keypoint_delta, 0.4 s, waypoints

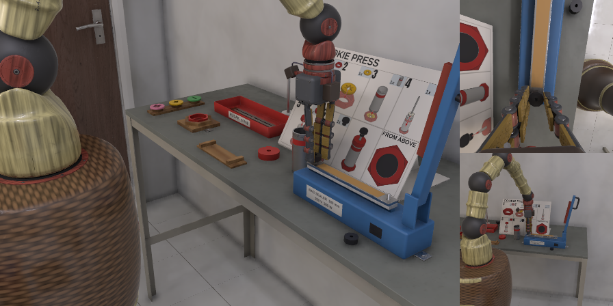R 177 457 1030, 0 100 -1, -77 0 -64, 25. Base. Camera 1385, -1 40 91, 100 3 0

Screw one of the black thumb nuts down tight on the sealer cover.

R500502500500499467500500536 B500500500
